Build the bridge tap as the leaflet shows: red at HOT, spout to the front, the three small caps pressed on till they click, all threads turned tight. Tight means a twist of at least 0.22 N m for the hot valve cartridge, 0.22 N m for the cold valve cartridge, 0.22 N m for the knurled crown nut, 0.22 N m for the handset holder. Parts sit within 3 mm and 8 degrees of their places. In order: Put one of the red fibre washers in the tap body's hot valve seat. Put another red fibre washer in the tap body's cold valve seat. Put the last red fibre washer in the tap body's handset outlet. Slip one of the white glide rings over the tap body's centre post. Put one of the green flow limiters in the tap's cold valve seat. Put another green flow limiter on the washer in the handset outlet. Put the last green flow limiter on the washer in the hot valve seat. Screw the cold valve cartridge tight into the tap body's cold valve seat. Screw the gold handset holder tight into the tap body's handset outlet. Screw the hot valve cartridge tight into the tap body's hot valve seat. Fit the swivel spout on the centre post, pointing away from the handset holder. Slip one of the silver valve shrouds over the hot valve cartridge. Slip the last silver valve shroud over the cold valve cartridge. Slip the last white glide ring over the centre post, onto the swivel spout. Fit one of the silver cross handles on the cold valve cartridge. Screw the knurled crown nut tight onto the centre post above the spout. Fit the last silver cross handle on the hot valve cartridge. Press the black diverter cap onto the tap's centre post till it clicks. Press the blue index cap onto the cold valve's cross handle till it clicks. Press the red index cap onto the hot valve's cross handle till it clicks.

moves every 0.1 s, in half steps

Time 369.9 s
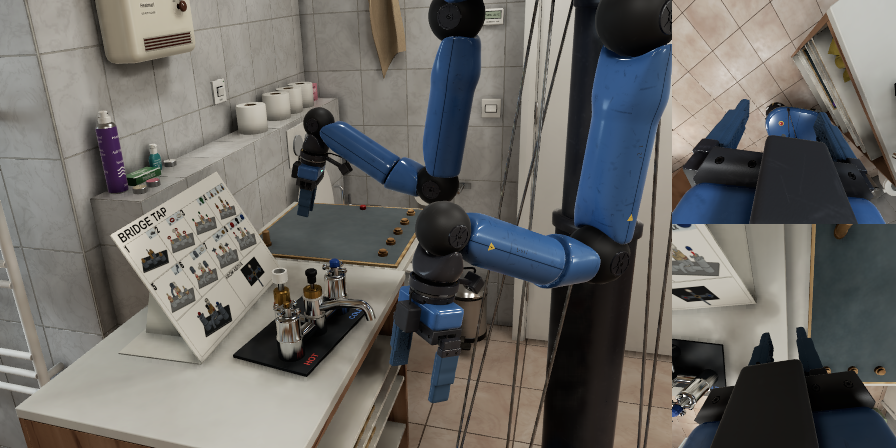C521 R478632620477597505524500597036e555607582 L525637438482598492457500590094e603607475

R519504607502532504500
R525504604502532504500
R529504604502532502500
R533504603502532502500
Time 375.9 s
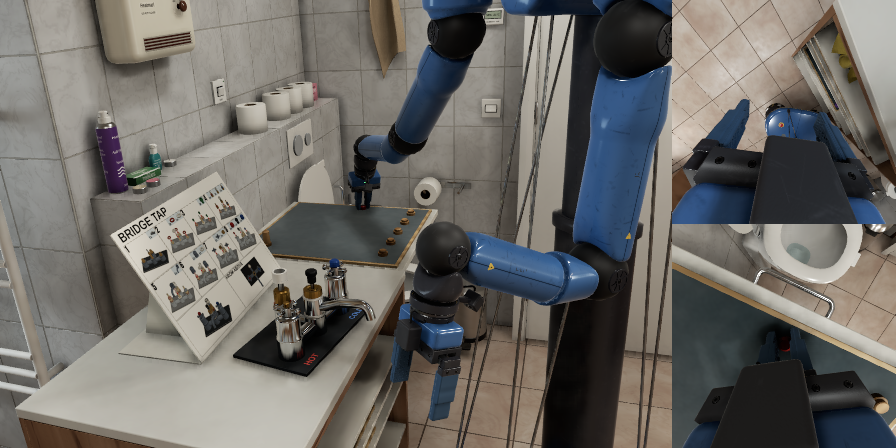C521 R518669727491594533597500525020e546591635 L525644438482598492457500590094e603615475

R498466498
R492442483500496500500
R483430461500490500500
R470438436500484500500
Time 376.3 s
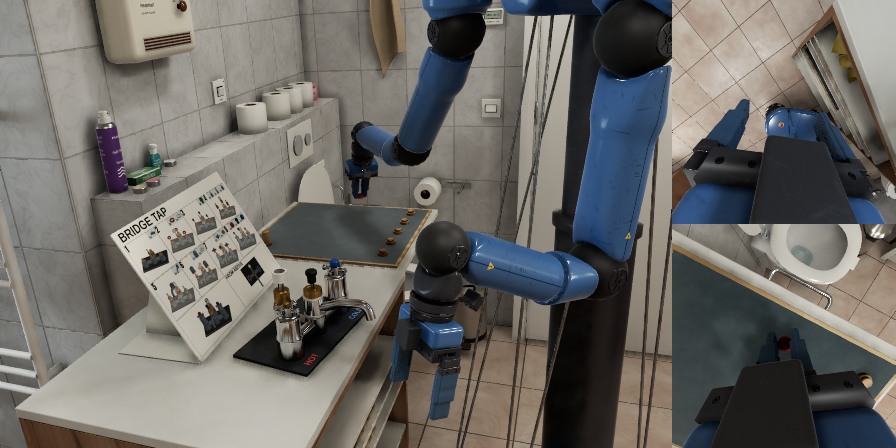C521 R515656722490594533596500530020e548597628 L525644438482598491457500590094e603615475

R460456415500478498500
R455474404498474498500
R453484402498474500500
R453486402498474500500
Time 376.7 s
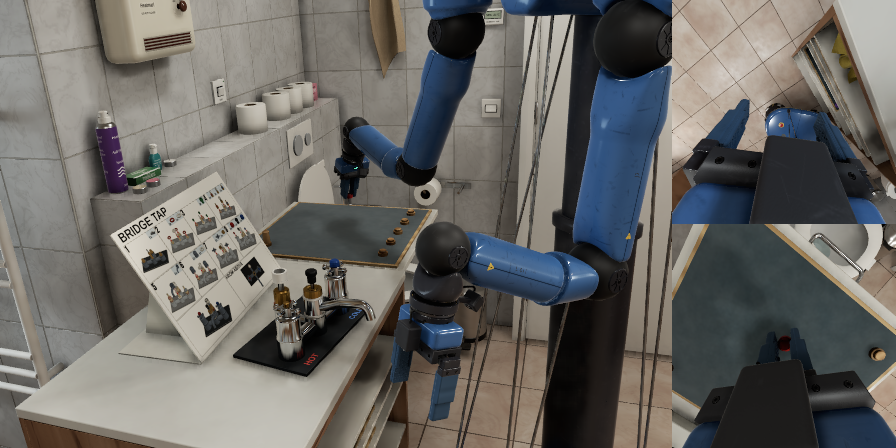C521 R505651701484594531588500547020e548606613 L525644438482598491457500590094e603615475

R453486402500474500500
R453486402500474500500
R453486402498474500500
R453486402498474500500
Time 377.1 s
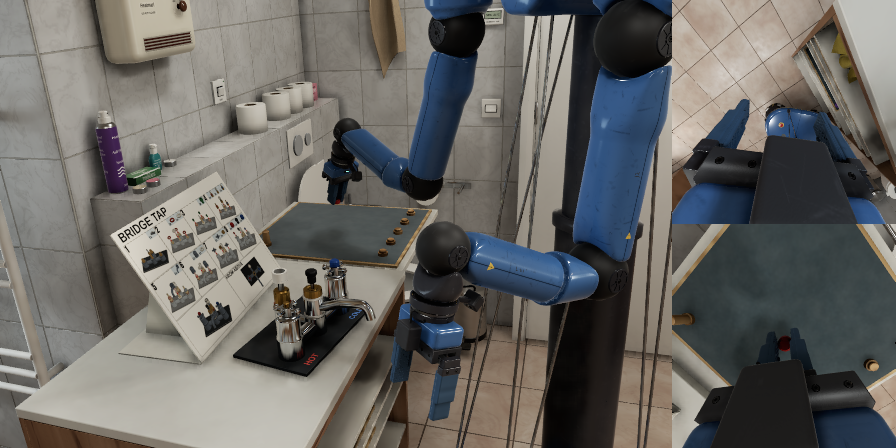C521 R495647679479594527578499563020e550611600 L525644438482598491457500590094e603615475

R453486400500474500500
R453486400500474500500
R455486400498474500500
R457486399498474500500
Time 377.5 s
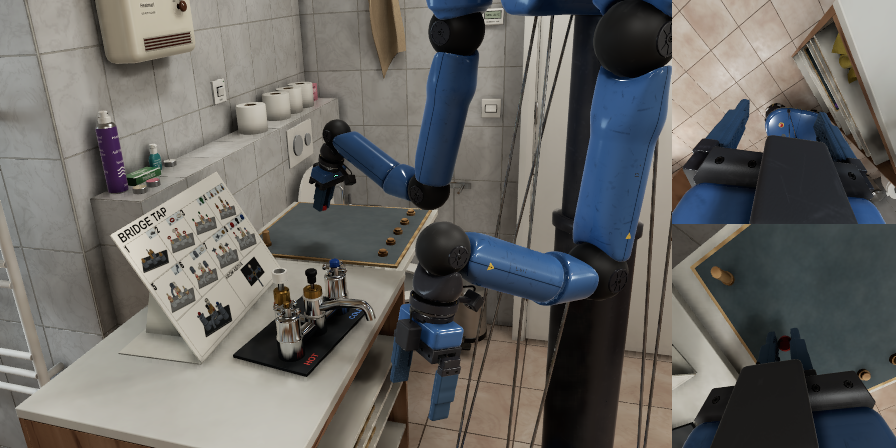C521 R485644657474594523564499577020e553613591 L525644438482598491457500590094e603615475

R459486399498474502500
R461486397498474502500
R463486397498472500500
R467486395498472500500
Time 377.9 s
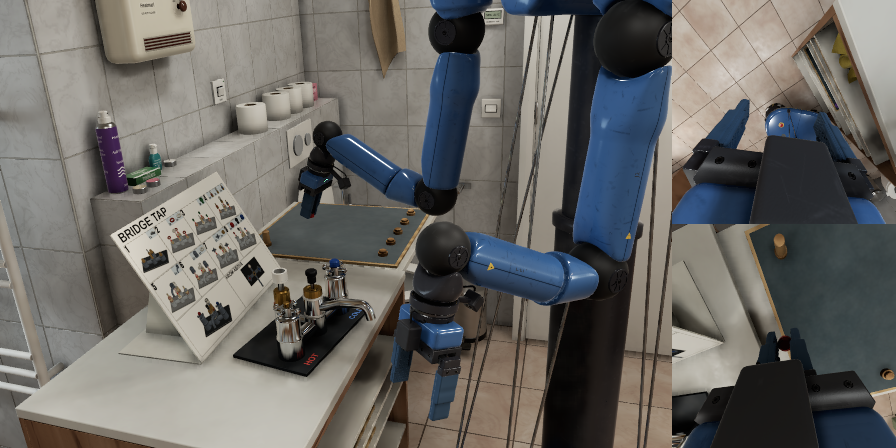C521 R477641635470594517547500588020e555614584 L525644438482598491457500590094e603615475

R469484394500474500500
R471484394500474500500
R473484394498472500500
R476486392498472500500
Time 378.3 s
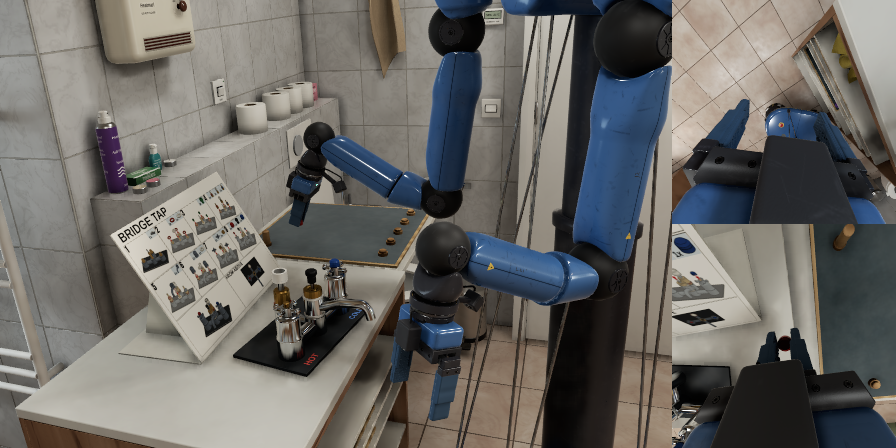C521 R471637612467594511529499596020e558615580 L525644438482598492457500590094e603615475

R478486391498474500500
R480486391498474500500
R482484391498472500500
R484484391498472500500
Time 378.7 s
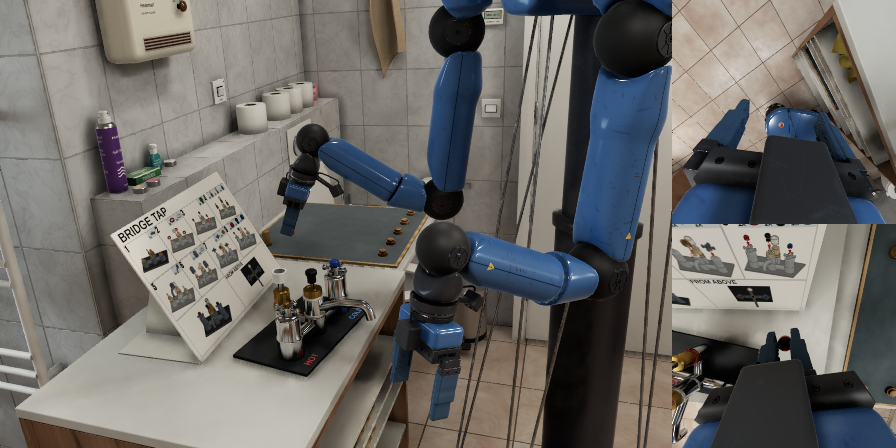C521 R467634588466594504509500600020e558615578 L525644438482598491457500590094e603615475

R488484391498474500500
R492484390498474500500
R492484390498474500500
R496486390500474500500
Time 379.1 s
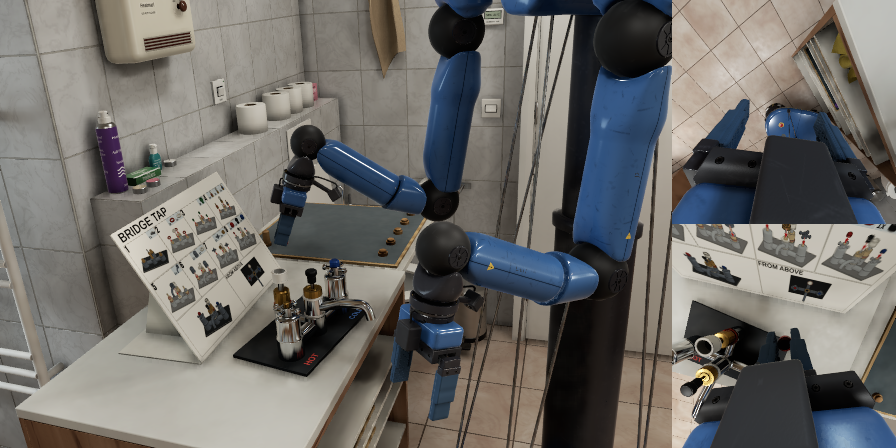C521 R465630564466594497490500599020e555615575 L525644438482598491457500590094e603615475

R498486390500474500500
R500484390498474500500
R502484389498474500500
R506486389498474500500
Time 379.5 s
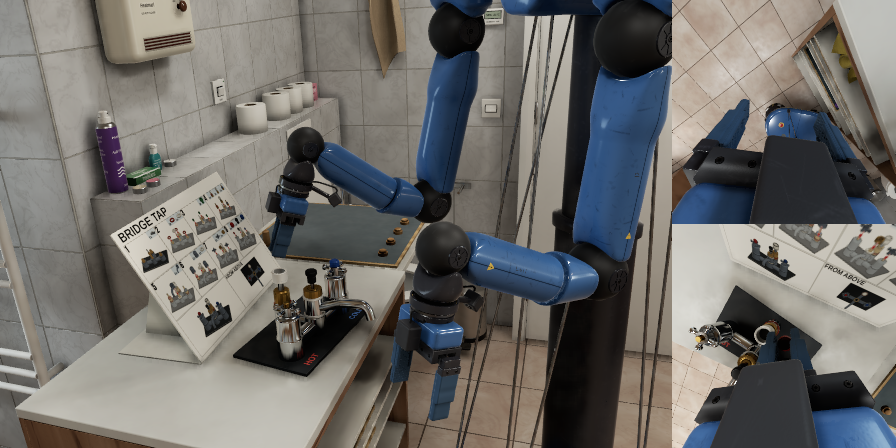C521 R466627540467594491471499596020e550614571 L525644438482598491457500590094e603615475

R508484389498474500500
R512484390500474498500
R514488390500474498500
R513494394498474500500
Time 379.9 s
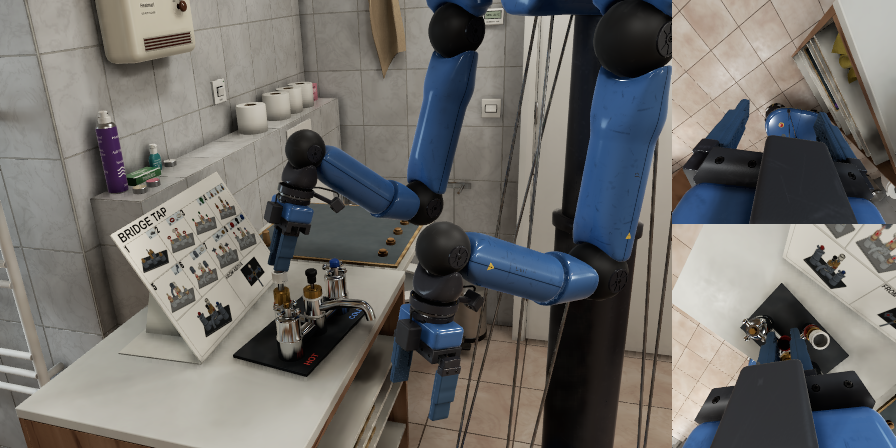C521 R468624516470594484453499588020e544612563 L525644438482598491457500590094e603615475

R512500405498478500500
R508510433498484500500
R505518463
R503512488498496500500
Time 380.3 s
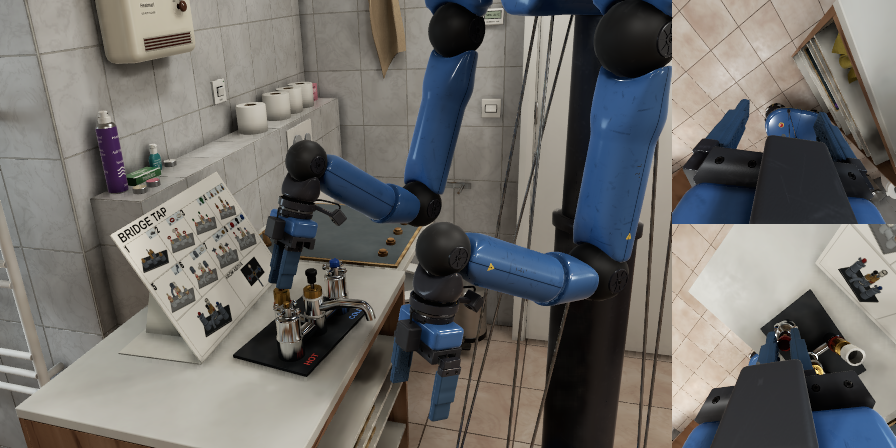C521 R470627503472594481445500583020e542610558 L525644437482598492457500590094e603615475

R502504498
hold
hold
R500514500
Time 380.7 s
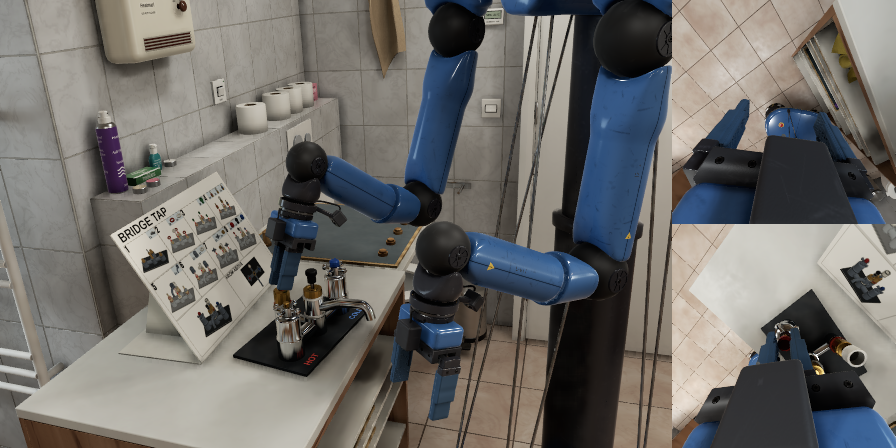C521 R470627503472594480444500583020e542610558 L525644438482598492457500590094e603615475

R502528500
R502532502
R502528502
R500520502
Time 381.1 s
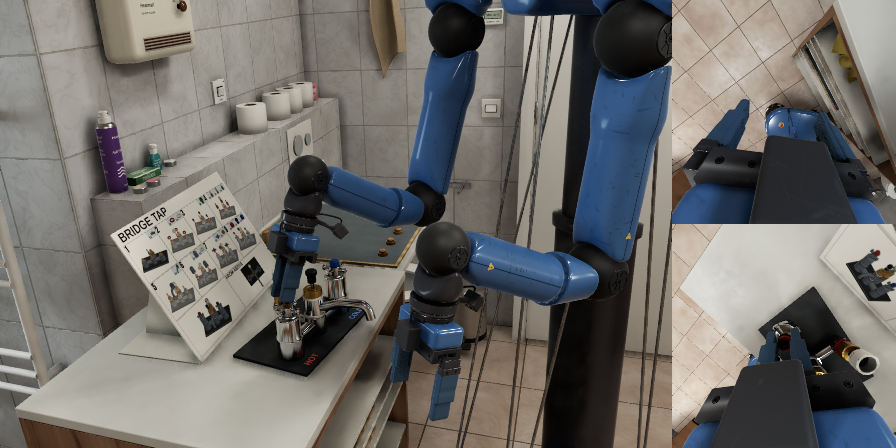C521 R470634504472594480444500583020e545611560 L525644438482598492457500590094e603615475

R500512500
R502506500
R502506500
hold
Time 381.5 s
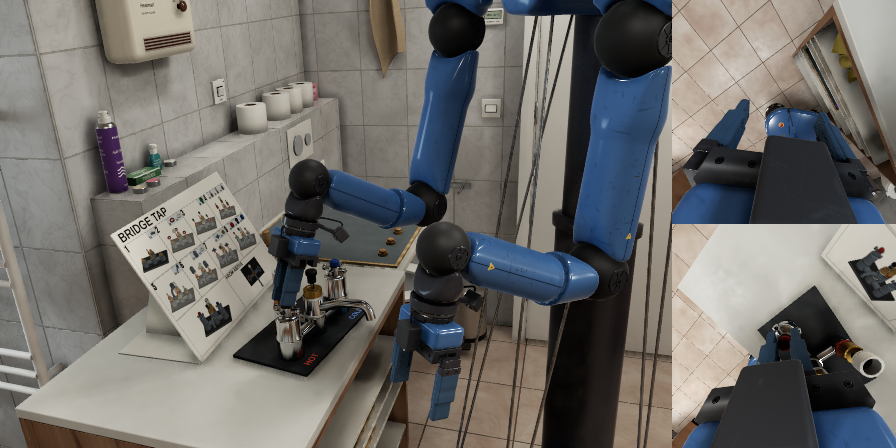C521 R471636503472594480444500583020e545612560 L525644438482598492457500590094e603615475

hold
hold
R500504500
R500510500
R500514500
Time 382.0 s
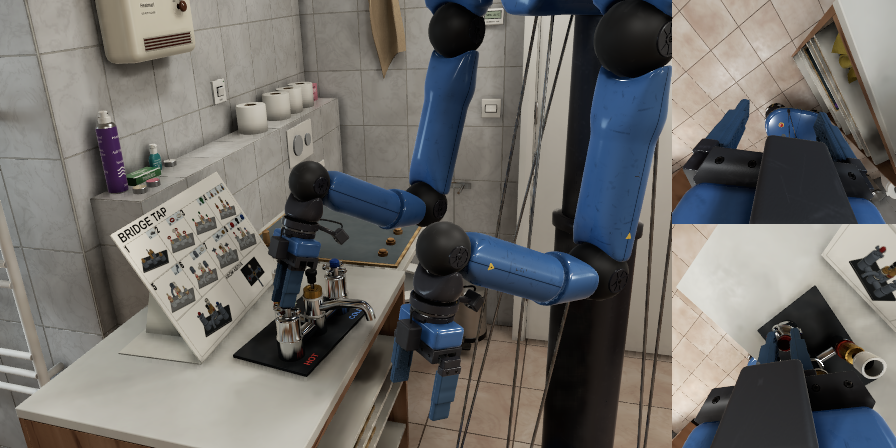C521 R471636503471594480444500583020e545612560 L525644438482598492457500590094e603615475

R500518502
R498518502
hold
hold
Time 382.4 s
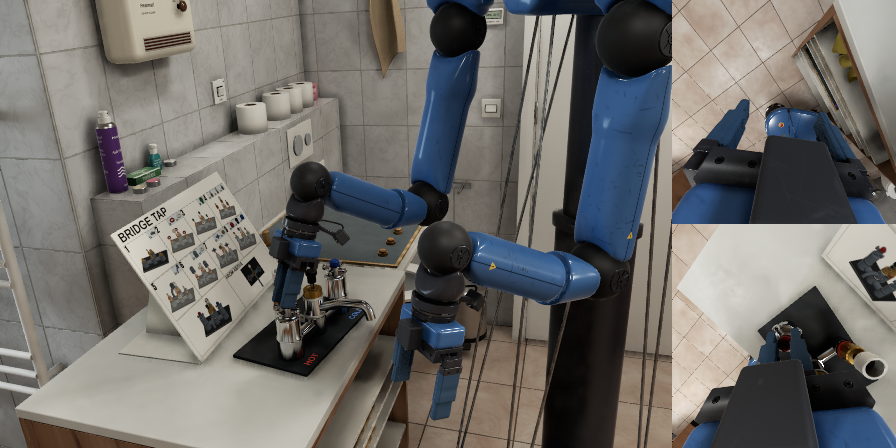C521 R471636503471593480444500583020e546612561 L525644438482598492457500590094e603615475

R498512502
R498506502
R498500502
R498496502
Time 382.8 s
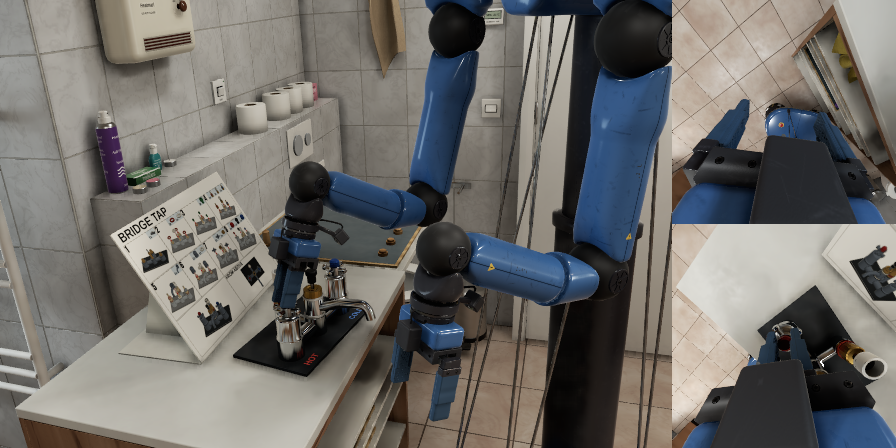C521 R471636503472594480444501583020e546612561 L525644437482598492457500590094e603615475

R498494502
hold
hold
R498496502500502502513
R498500502
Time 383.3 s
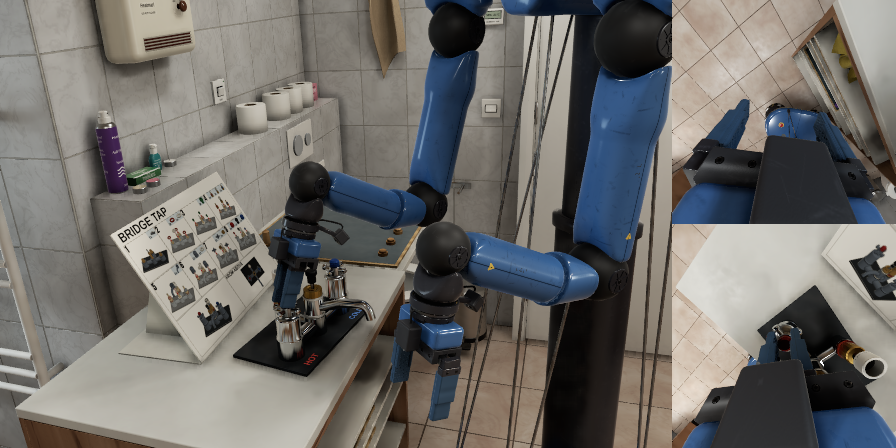C521 R471636503471594481444500583020e546612560 L525644437482598492457500590094e603615475

R498500502500500500500
hold
hold
hold
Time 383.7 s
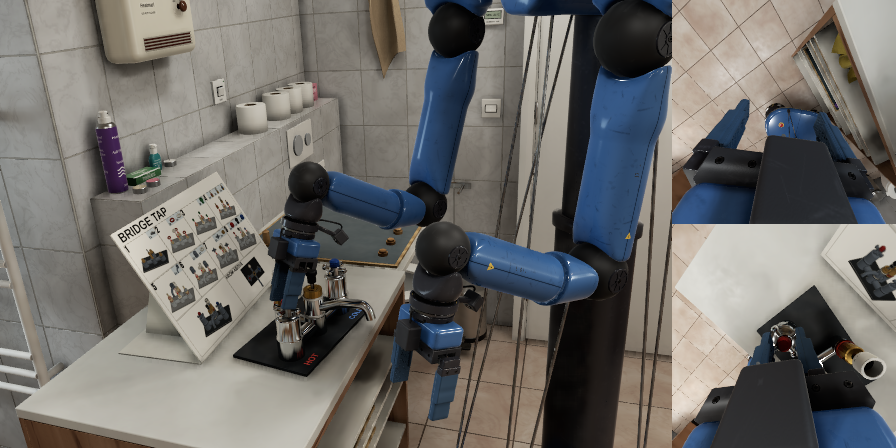C521 R470637504472594480444500583033e545612561 L524644438482598492457500590094e603615475

hold
hold
hold
hold
R502500498
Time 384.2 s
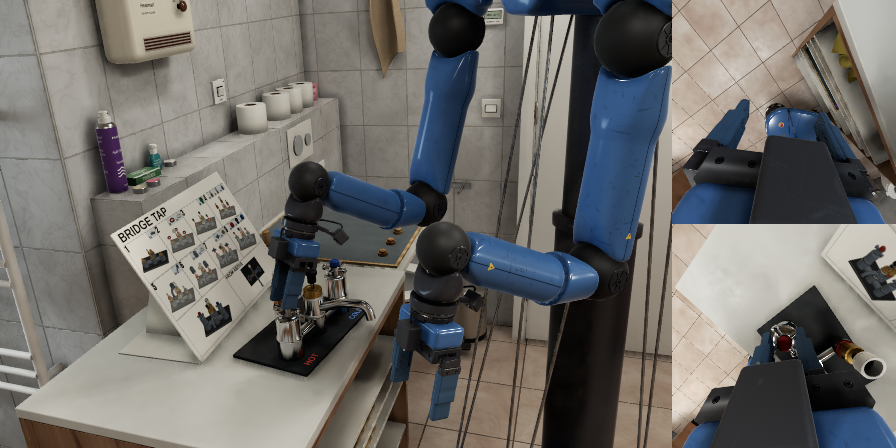C521 R470636504472594481444500583033e545612561 L525644438482598492457500590094e603615475

hold
hold
hold
R502486502
R507470507500500502540
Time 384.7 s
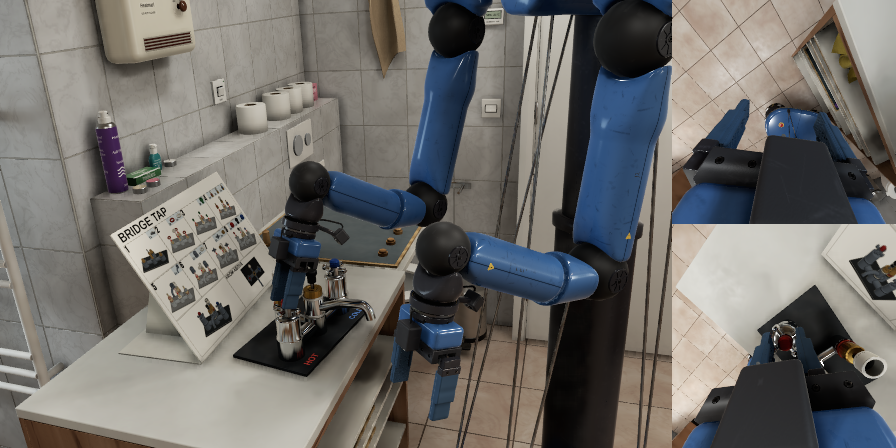C521 R471635503472594481444500583033e545612560 L525644438482598492457500590094e603615475

R522454522498500504540
R540446539495500507540
R553448552493500511540
R559454559493500513540
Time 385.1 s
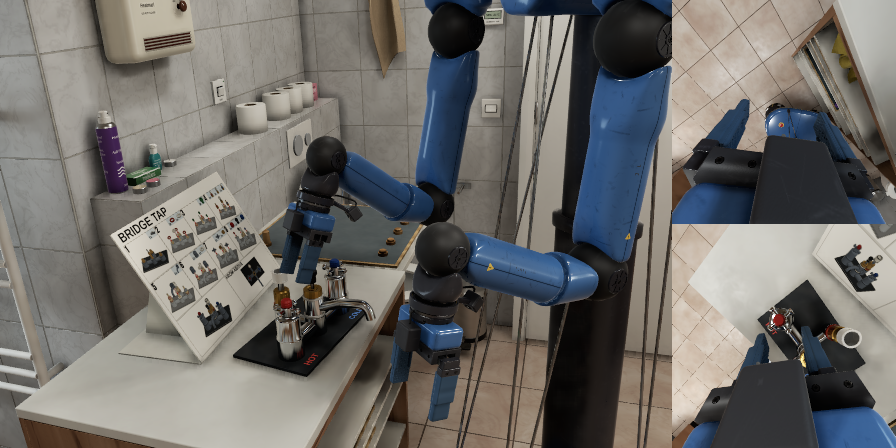C521 R478625511466591477444500583056e552614566 L524644437482598492457500590094e603615475

R559458559491500513538
R557464555493500511500
R542474540495500507500
R524484524496500504500
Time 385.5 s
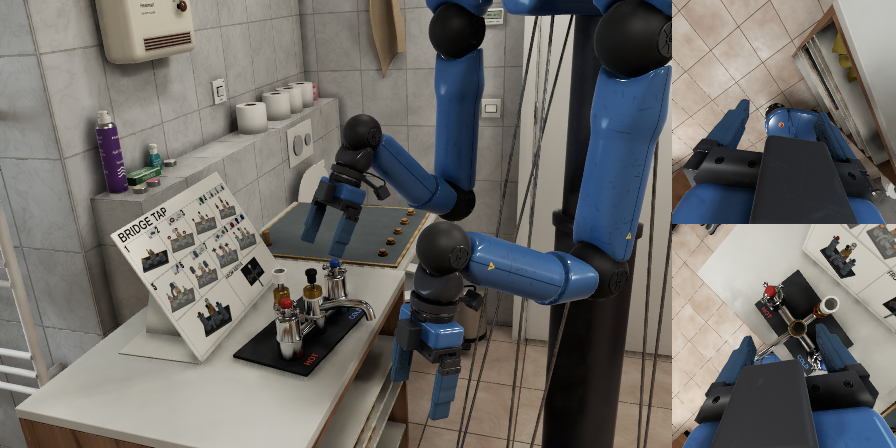C521 R490617522459587472444500583094e565615575 L525644438482598492457500590094e603615475

R509494511
hold
R500500500
hold
